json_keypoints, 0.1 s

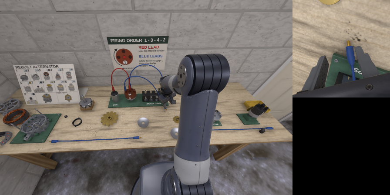R 526 -24 68, 12 -18 -98, -52 83 -22, 48. Base. Head -2 46. Camera 22 150 663, 69 -3 -72, -4 -100 0
{"arm": {"points": [512.0, -2.2, 184.9, 543.9, -52.1, 75.1, 508.3, 4.4, 60.3]}, "base": [0.0, 0.0, 0.000], "head": [-0.039, 0.802]}

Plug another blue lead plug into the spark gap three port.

{"arm": {"points": [513.7, 11.7, 173.9, 536.1, -41.3, 64.6, 511.3, 10.5, 50.4]}, "base": [0.0, 0.2, 0.000]}
